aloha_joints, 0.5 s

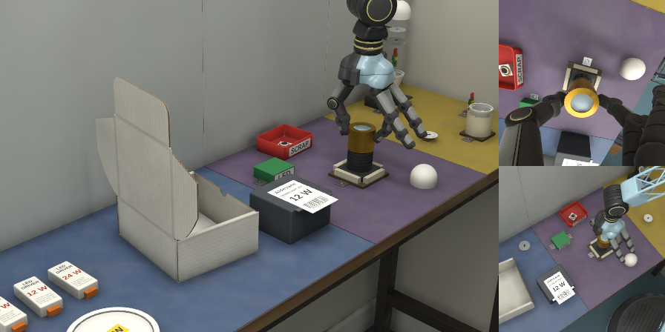R joints 68 35 72 129 -46 49 -134, 528 -73 112, -1 1 -100, -98 19 1, 51, tips 0 -39 176, 30 121 160, 0 36 178, -30 119 162. Torso joints 479. Camera 198 1558 820, 30 -85 -44, -94 -34 1
[1.182, 0.619, 1.258, 2.255, -0.806, 0.861, -2.334, 0.34, 0.000, -0.039, 0.176, 0.030, 0.121, 0.160, 0.000, 0.036, 0.178, -0.030, 0.119, 0.162, 0.479]

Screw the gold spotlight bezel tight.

[1.020, 0.442, 1.009, 2.255, -0.567, 0.729, -1.518, 0.23, 0.000, -0.013, 0.168, 0.030, 0.106, 0.170, 0.000, 0.000, 0.165, -0.030, 0.109, 0.169, 0.479]
